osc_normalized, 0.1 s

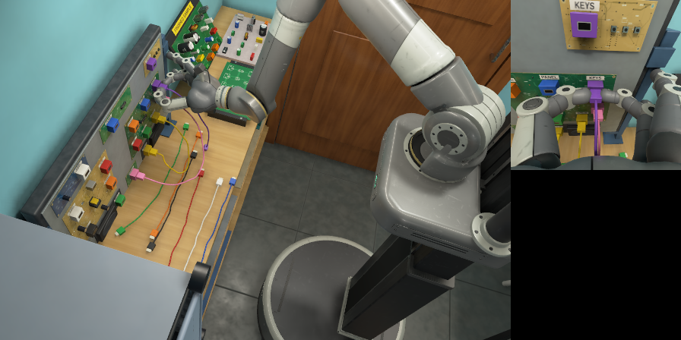R 753 -92 1088, 98 -1 -20, -1 -100 0, 11, tips 0 -19 156, 30 95 176, 0 16 159, -30 96 176. Base. Camera 342 651 1946, 8 -56 -83, -94 -31 11

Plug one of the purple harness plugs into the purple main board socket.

[0.014, 0.006, 0.000, 0.000, 0.000, 0.000, 1.00, 0.000, 0.000, 0.000, 0.000, 0.000, 0.000, 0.000, 0.000, 0.000, 0.000, 0.000, 0.000, 0.000, 0.000, 0.000]
